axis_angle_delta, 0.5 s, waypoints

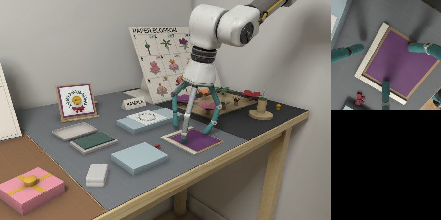R 472 -141 18, 14 -1 -99, -99 7 -14, 86, tips 0 -50 200, 44 24 199, -42 24 199. Base. Camera 43 435 329, 63 -70 -33, -73 -68 4

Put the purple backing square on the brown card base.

position: 0.6 0.0 1.5; rotation: 0.06 -1.00 -0.04 0.9; gripper: 9.4; thumb: 0.0 -0.6 0.0; index: 0.4 0.4 0.0; middle: -0.7 0.4 0.1
base: 0.0 0.0 0.0
